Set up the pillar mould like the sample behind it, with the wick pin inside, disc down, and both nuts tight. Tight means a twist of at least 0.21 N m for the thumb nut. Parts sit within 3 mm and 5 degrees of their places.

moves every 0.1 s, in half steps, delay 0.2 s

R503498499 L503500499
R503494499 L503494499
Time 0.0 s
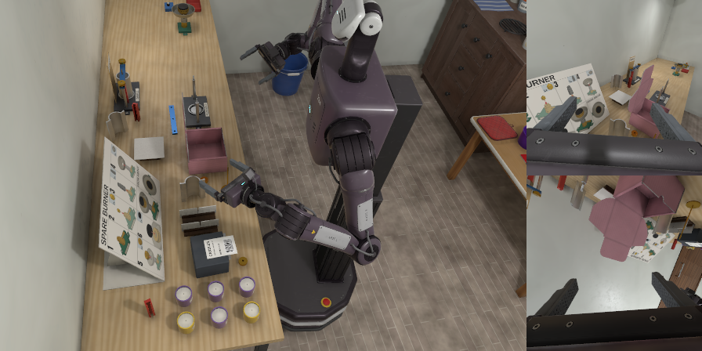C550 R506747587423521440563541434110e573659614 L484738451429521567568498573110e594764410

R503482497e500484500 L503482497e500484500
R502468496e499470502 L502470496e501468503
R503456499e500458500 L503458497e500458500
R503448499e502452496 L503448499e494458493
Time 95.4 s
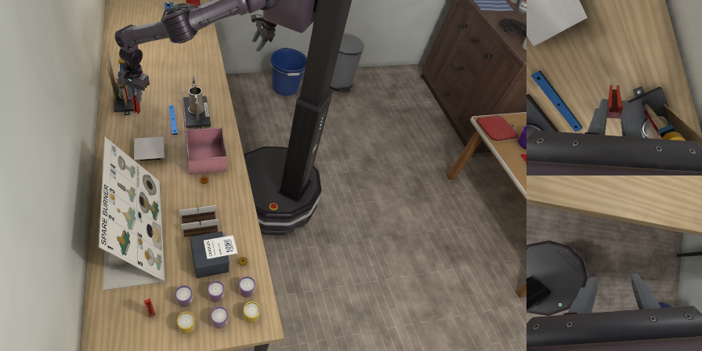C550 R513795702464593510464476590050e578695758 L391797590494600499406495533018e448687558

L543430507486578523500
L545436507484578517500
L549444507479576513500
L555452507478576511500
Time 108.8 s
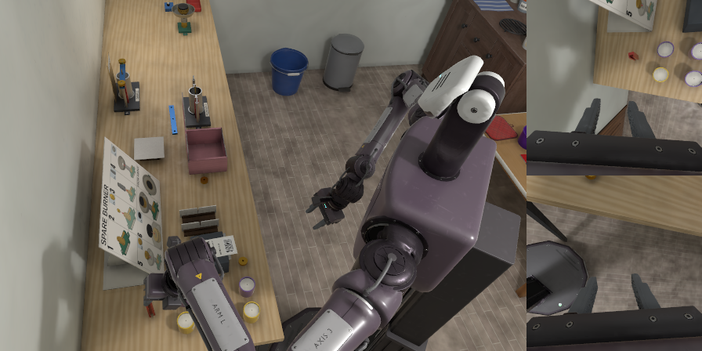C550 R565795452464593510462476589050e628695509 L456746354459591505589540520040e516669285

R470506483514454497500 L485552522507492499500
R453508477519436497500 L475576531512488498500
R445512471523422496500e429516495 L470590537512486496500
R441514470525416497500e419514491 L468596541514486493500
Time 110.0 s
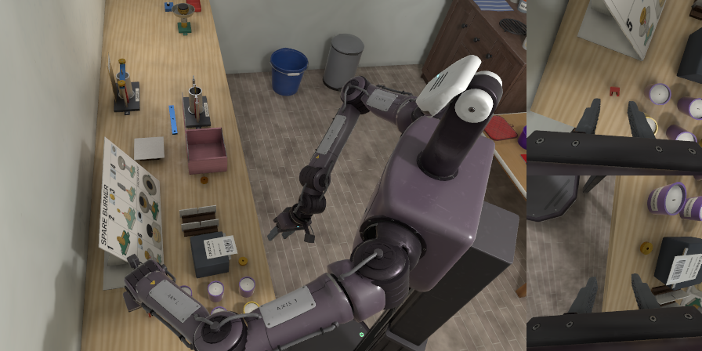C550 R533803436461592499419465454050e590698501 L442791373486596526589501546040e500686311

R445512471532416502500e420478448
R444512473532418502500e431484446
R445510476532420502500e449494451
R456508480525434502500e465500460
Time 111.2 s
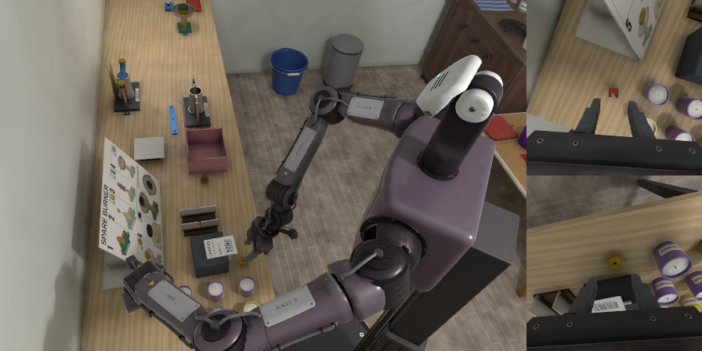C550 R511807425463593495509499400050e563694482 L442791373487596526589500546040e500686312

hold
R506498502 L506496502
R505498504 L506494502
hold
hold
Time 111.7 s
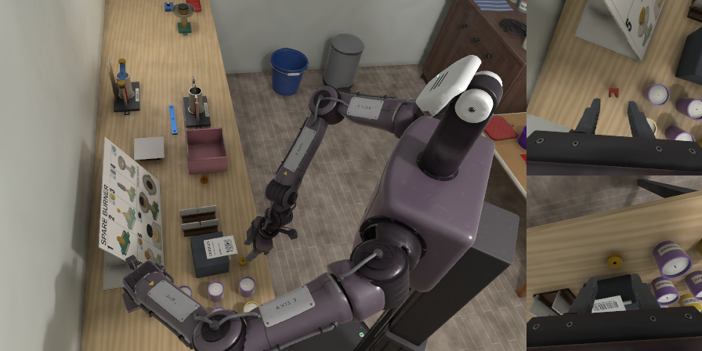C550 R511807425463593495509499400050e563694482 L442791373487596526589500546040e500686312

hold
R498512499501500487500 L500514504500498500500
R494528498503500476500 L496530509500496500500
R491538496504500463500 L494544515498496499500
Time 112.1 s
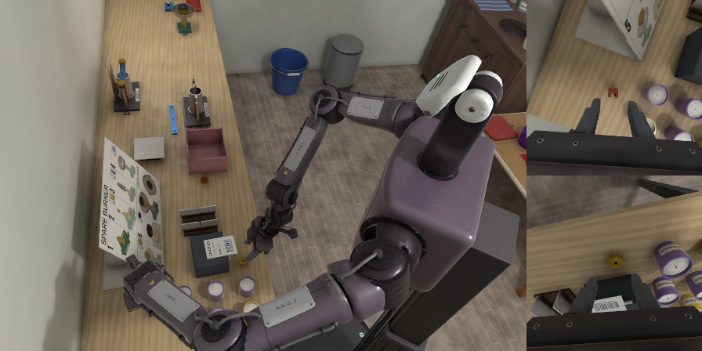C550 R512808426464593495509499400050e564694483 L442791374487596526589500546040e500686311

R491544496505500455500 L492552514497496501500
R493544495504500463500 L494548515
R498542495503500476468 L495540511502498501460
R502532501503500488500 L501526509
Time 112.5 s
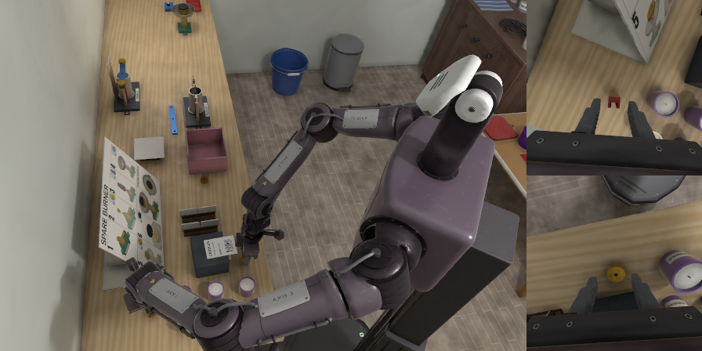C550 R509817425492600499509499400050e557699469 L440802376486596525588500548040e499691319

R504520502 L504516506499500502500
R505510504 L503504503
hold
hold
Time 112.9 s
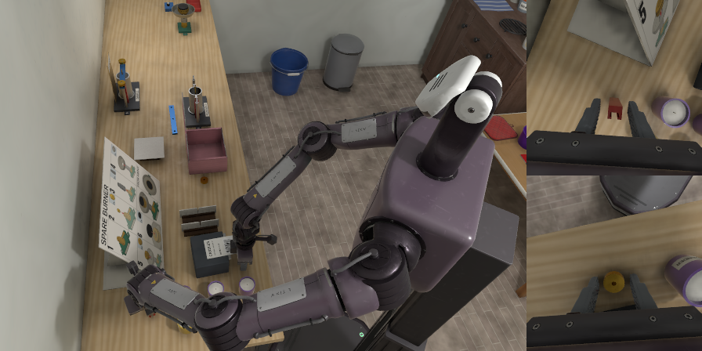C550 R509824424500600500509500400038e556704456 L439807378486596525587500549038e499696325

hold
hold
hold
hold
hold
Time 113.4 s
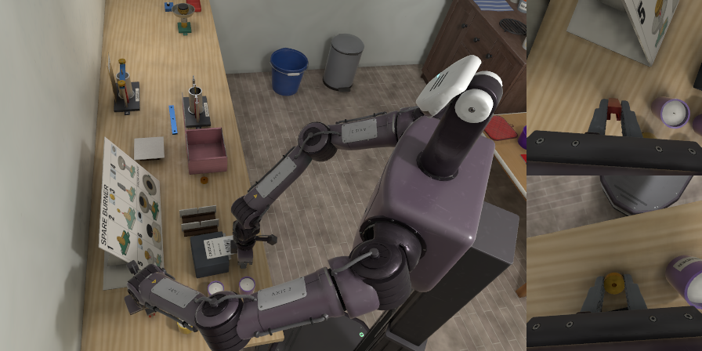C550 R509824424500600500509500400028e556705456 L439807378486596525587500549018e499696325

R512484503 L504480500
R522468505499500502500e506488543 L504460502499500502500
R532452507498500510500e520482577 L506434507495500511500
R541444506497500523500e534476598 L511416509491500522500
R543438505495498535500e548476604 L516404513488500530500
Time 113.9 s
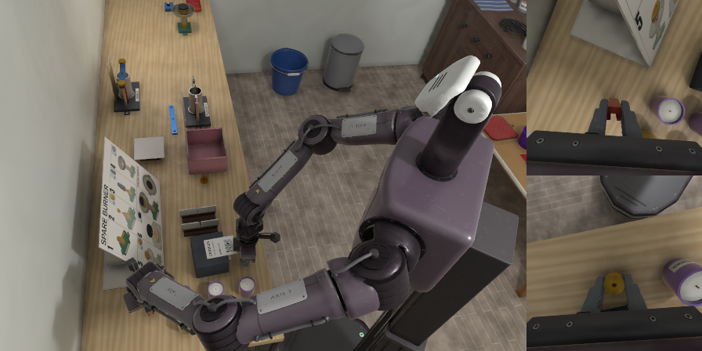C550 R511820425498600500509500400028e556703461 L439802378484596524587502549018e499694322

R549436501494498541500 L519402516487500531500
R557432497495498535500 L520400519490502524500
R564430498495498522500 L523404518494504515500
R567430499497498514500 L523406518498506506500
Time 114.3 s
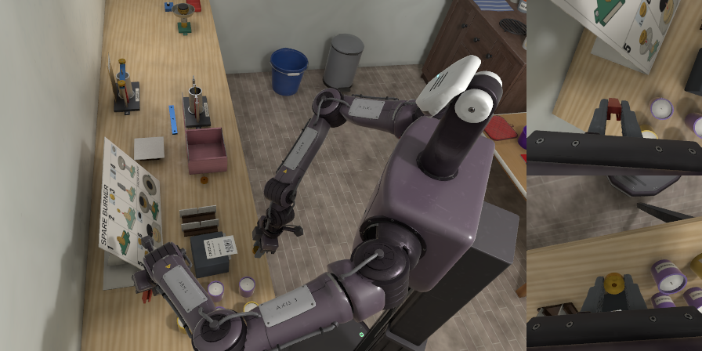C550 R521806426472596497510499401028e566697484 L442781381464592516584525548018e500684311

R565430500498496510500 L524404521497506501500
R554444500500498506500 L524404521497506501500e493460506
R539462501498498504500 L524408521e493464506
R522482500 L521426517500504500500
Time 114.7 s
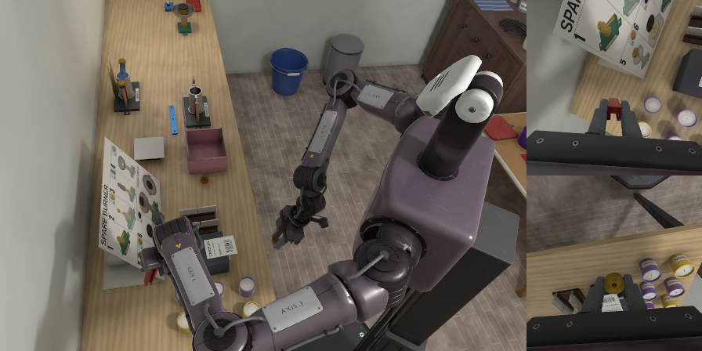C550 R533792426463593494512498401028e576690497 L446763385460590516585530544018e500677307

R506494500500500500500 L517450511
L507474505
R501500498
L502498501
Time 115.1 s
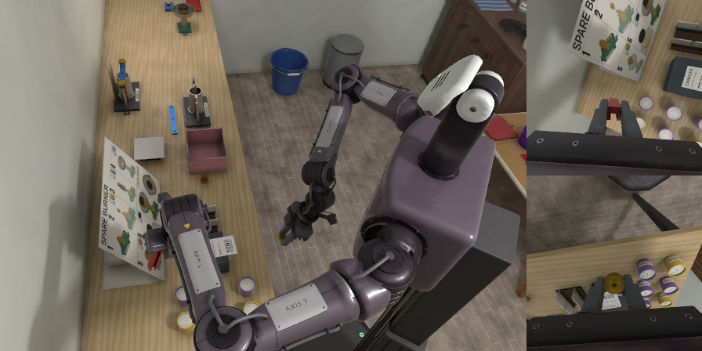C550 R538787426461592493512498401028e579688500 L450746388460590517586531541018e500671307

hold
hold
B502498500
B505494500
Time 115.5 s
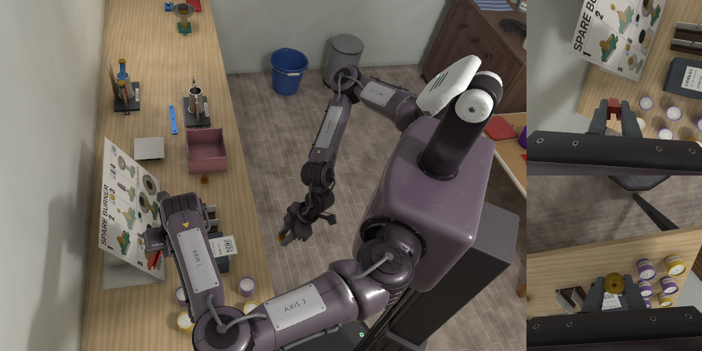C550 R538787426462592493512498401028e579688499 L450746388460590517586530541018e500671307

B509489500
B514484500
B518480500
B521477500
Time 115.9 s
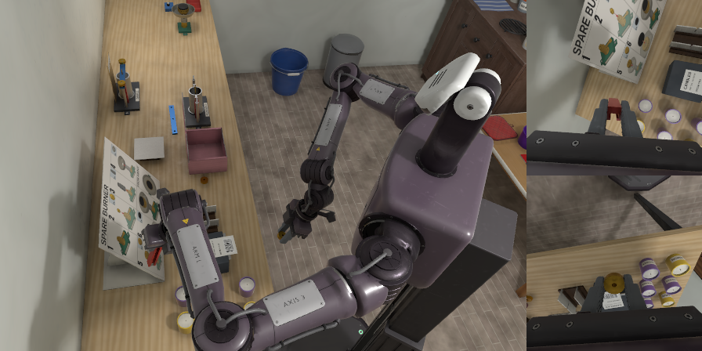C550 R537787428461592494512498401028e578688502 L449745391460590517586530541018e499671310

B523473499
B526469499
B530465500
R504498502 B533462500
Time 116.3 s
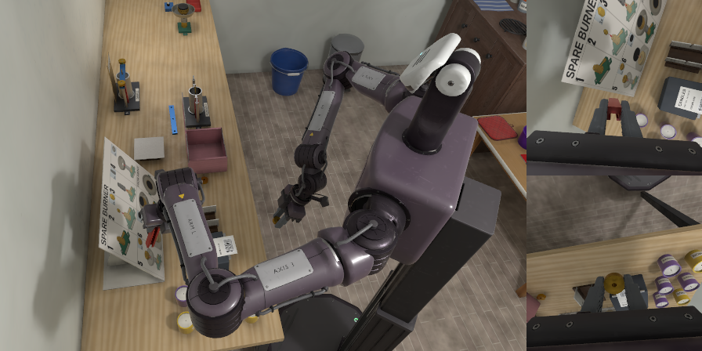C550 R533787445462592494512498401028e575688516 L445746407460590517586530541018e495671324

B536459499
B538456499
B540454500
L504498500 B542451500
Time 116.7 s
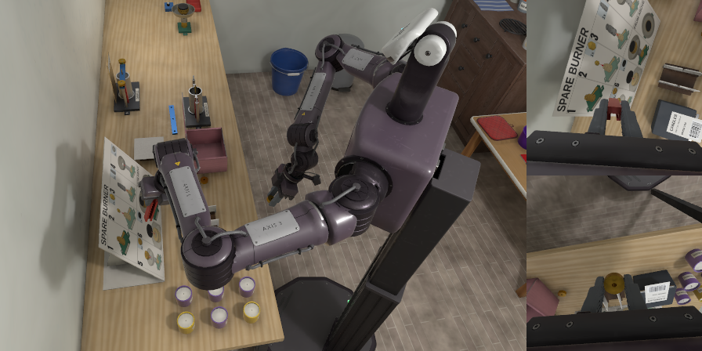C550 R529787464461592494512498401028e570688537 L441745426460590517586530541018e490671345

B544449499
B545448499
B546447499
B546446499
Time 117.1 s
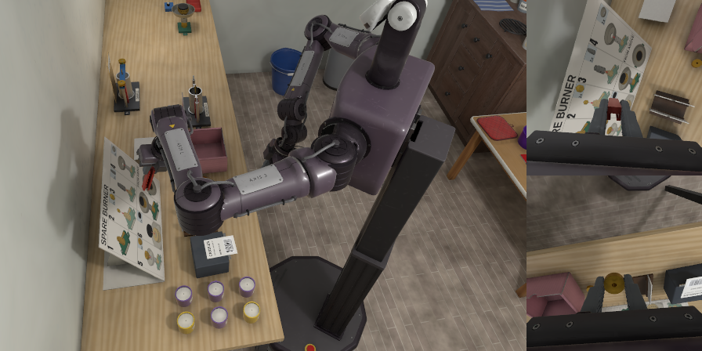C550 R522787492461592494512498401028e564688565 L434746454460590517586530541018e484671373

B547446500
B548446500
B547445499
B546446499
